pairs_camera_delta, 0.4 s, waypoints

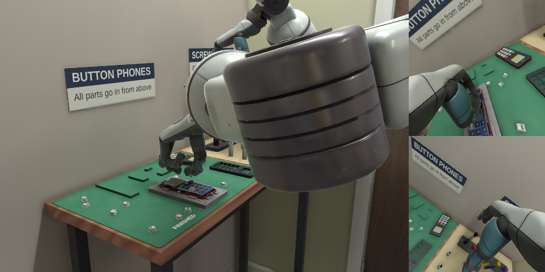R 81 -189 1067, 1 97 25, -87 -12 47, 119, tips 21 -14 152, 30 130 154, 6 130 155. L -55 97 849, 1 97 25, 89 11 -44, 1, tips 24 -43 133, 27 -74 136, 8 -54 93. Camera 1146, -1 -97 -25

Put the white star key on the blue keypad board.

R: position x=+0 y=+0 z=+1 rotation rx=-0.1 ry=+0.0 rz=+0.0 | L: position x=-18 y=-3 z=+48 rotation rx=+0.0 ry=-0.7 rz=-0.2 grip=+1 thumb thumb_x=+0 thumb_y=+0 thumb_z=+0 index index_x=+0 index_y=+0 index_z=+0 middle middle_x=+0 middle_y=+0 middle_z=-1
